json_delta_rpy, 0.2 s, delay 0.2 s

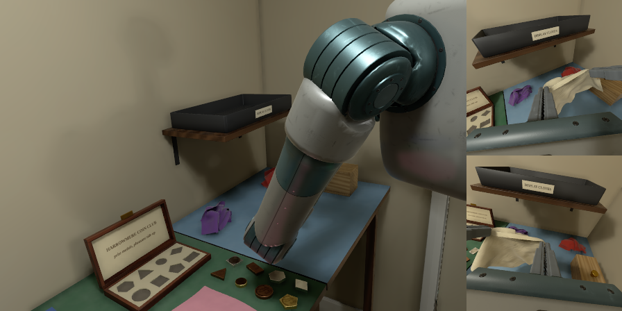R 590 -174 283, 75 44 -49, 50 -87 -1, 3. L 531 -16 286, 88 2 -48, 3 -100 2, 2. Base. Camera -258 605 589, 85 -44 -30, -48 -87 -8

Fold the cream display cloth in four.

{"right": {"position": {"x": -0.5, "y": -0.3, "z": 0.6}, "rotation": {"roll": 0.1, "pitch": -0.2, "yaw": -0.2}, "grip": 0.00}, "left": {"position": {"x": -0.5, "y": 0.3, "z": 1.1}, "grip": 0.00}}
